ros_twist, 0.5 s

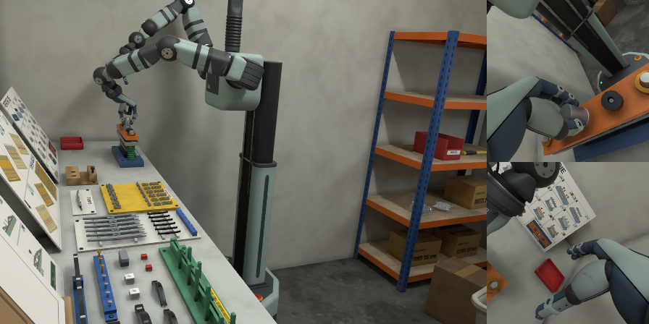R 495 -199 297, 0 0 -100, 99 10 0, 81, tips 13 -11 103, 20 89 104, 5 90 105, -9 34 55. L 461 -57 155, 1 0 -100, 96 27 0, 18, tips 13 -22 104, 20 -51 106, 5 -53 105, -9 -34 52. Base. Camera 734 1626 470, -41 -87 -26, -91 41 8

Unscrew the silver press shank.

right_twist: {linear: {x: -0.001, y: 0.001, z: 0.000}, angular: {x: 0.00, y: 0.00, z: 0.00}}
right_gripper: {position: 0.081}
right_thumb: {thumb_x: 0.000, thumb_y: 0.000, thumb_z: 0.000}
right_index: {index_x: 0.000, index_y: 0.000, index_z: 0.000}
right_middle: {middle_x: 0.000, middle_y: 0.000, middle_z: 0.000}
right_ring: {ring_x: 0.000, ring_y: 0.000, ring_z: 0.000}
left_twist: {linear: {x: 0.004, y: -0.004, z: 0.000}, angular: {x: -0.02, y: 0.00, z: 1.97}}
left_gripper: {position: 0.003}
left_thumb: {thumb_x: 0.000, thumb_y: 0.000, thumb_z: 0.000}
left_index: {index_x: 0.000, index_y: 0.000, index_z: 0.000}
left_middle: {middle_x: 0.000, middle_y: 0.000, middle_z: 0.000}
left_ring: {ring_x: 0.000, ring_y: 0.000, ring_z: -0.005}
cmd_vel: {linear: {x: 0.000, y: 0.000}, angular: {z: 0.000}}
